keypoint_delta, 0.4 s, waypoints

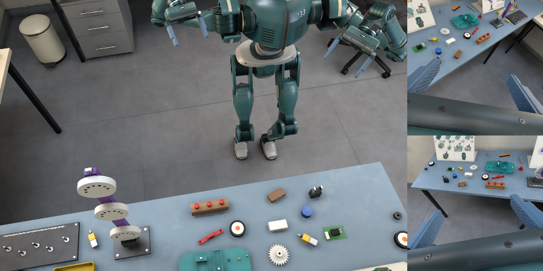R -89 827 945, 34 52 -78, -89 -10 -45, 110. L 431 857 817, -60 55 -58, -73 -8 67, 110. Base. Camera 1308, -4 84 54, 100 5 0

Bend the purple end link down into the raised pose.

R499500499500500501500501501 L499500499500500501500500501 B529449501
